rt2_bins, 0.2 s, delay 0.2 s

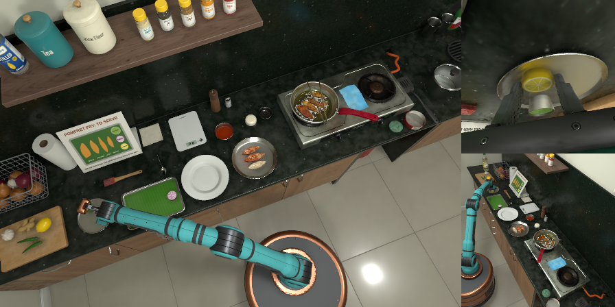R 556 889 24, 26 46 -85, -87 49 0, 46. Base. Camera 76 264 1498, 39 -5 -92, -25 -97 -6

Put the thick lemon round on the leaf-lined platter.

0 129 128 128 128 128 128 162 128 128 128
